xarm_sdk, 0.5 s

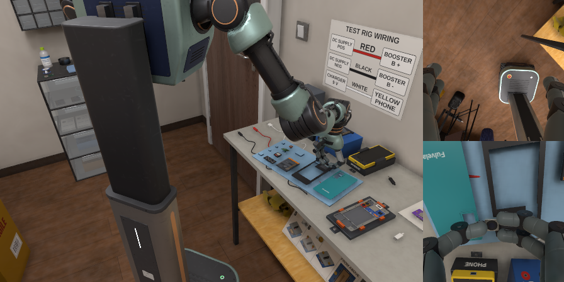R 382 -475 50, 0 0 -100, 54 84 0, 10, tips 0 -16 130, 12 12 131, -12 12 131. L 540 307 251, 0 0 -100, 0 -100 0, 126, tips 0 75 145, 12 -74 147, -12 -74 147. Base. Camera -626 -538 775, 74 41 -54, 45 -89 -6
right.set_servo_cartesian([382.2, -474.7, 49.9, -179.9, 0.1, 147.6])
right.set_gripper_position(70)
right.move_thumb(0.0, -15.9, 129.9)
right.move_index(11.5, 11.6, 130.7)
right.move_middle(-11.5, 11.6, 130.8)
left.set_servo_cartesian([539.7, 307.0, 251.0, 180.0, 0.1, 0.0])
left.set_gripper_position(850)
left.move_thumb(0.0, 75.1, 145.4)
left.move_index(11.5, -74.1, 146.5)
left.move_middle(-11.5, -74.1, 146.5)
base.move(0.0, 0.0, 0.0)

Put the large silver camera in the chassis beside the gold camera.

right.set_servo_cartesian([306.7, -582.8, 46.7, -180.0, 0.0, 144.8])
right.set_gripper_position(0)
right.move_thumb(0.0, -11.0, 127.2)
right.move_index(11.5, 7.6, 128.9)
right.move_middle(-11.5, 7.6, 128.9)
left.set_servo_cartesian([539.7, 306.9, 251.0, 180.0, 0.1, 0.0])
base.move(0.1, 0.0, 0.0)
